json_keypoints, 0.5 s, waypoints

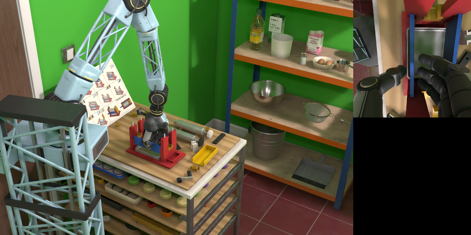R 438 -216 101, 7 14 -99, 93 -36 1, 21, tips 0 -24 176, 30 21 178, 0 21 178, -30 24 178. Base. Camera -1330 -820 1347, 83 23 -51, 27 -96 0
{"arm": {"points": [430.3, -233.1, 219.9, 419.0, -208.6, 101.1, 457.6, -223.6, 101.6], "thumb": [0.0, -23.6, 176.1], "index": [30.3, 21.3, 177.8], "middle": [0.0, 21.1, 178.4], "ring": [-30.3, 24.4, 178.4]}, "base": [0.0, 0.0, 0.000]}

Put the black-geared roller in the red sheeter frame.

{"arm": {"points": [469.0, -231.8, 274.0, 441.6, -204.6, 154.6, 510.1, -230.4, 155.4], "thumb": [0.0, -39.3, 176.2], "index": [30.3, 37.2, 178.5], "middle": [0.0, 37.3, 178.4], "ring": [-30.3, 38.6, 177.5]}, "base": [0.1, 0.0, 0.000]}
